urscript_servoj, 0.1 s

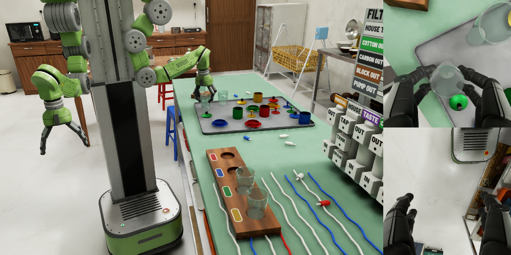R joints 18 -36 60 92 67 -157 -40, 357 -287 102, 0 0 -100, 0 100 0, 126, tips 18 -74 147, 18 74 147, -18 74 147, -18 -74 147. L joints 87 -47 46 111 126 130 -90, 61 437 66, -12 12 -98, 69 72 0, 39, tips 18 27 146, 18 -28 145, -18 -28 146, -18 27 146. Torso joints 741. Base. Camera 1391 -197 579, -84 34 -42, 39 92 -4
servoj([0.3128, -0.6307, 1.0406, 1.6139, 1.1769, -2.7322, -0.7067]) # right
rq_move(0) # right
set_thumb([0.018, -0.074, 0.147]) # right
set_index([0.018, 0.074, 0.147]) # right
set_middle([-0.018, 0.074, 0.147]) # right
set_ring([-0.018, -0.074, 0.147]) # right
servoj([1.5155, -0.8165, 0.7962, 1.9394, 2.1914, 2.2630, -1.5671]) # left
rq_move(176) # left
set_thumb([0.018, 0.027, 0.146]) # left
set_index([0.018, -0.028, 0.145]) # left
set_middle([-0.018, -0.028, 0.146]) # left
set_ring([-0.018, 0.027, 0.146]) # left
set_torso([0.741])
set_base([0.000, 0.000, 0.0000])

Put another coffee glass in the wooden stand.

servoj([0.3132, -0.6302, 1.0397, 1.6142, 1.1767, -2.7317, -0.7074]) # right
servoj([1.5130, -0.8273, 0.8211, 1.9418, 2.1722, 2.2910, -1.5853]) # left
rq_move(207) # left
set_thumb([0.018, 0.014, 0.143]) # left
set_index([0.018, -0.010, 0.140]) # left
set_middle([-0.018, -0.009, 0.140]) # left
set_ring([-0.018, 0.009, 0.140]) # left
